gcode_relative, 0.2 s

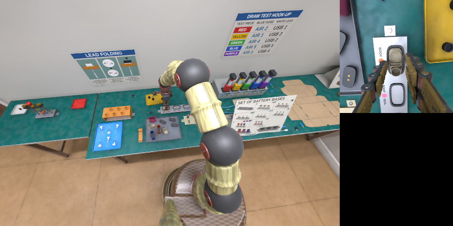R 631 231 62, 0 0 -100, 99 13 0, 34. Base. Camera 49 196 930, 51 0 -86, 1 -100 0

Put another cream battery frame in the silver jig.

G91 G1 X-8.8 Y-1.0 Z30.5 A0.1 B-0.2 C13.7 S74.1
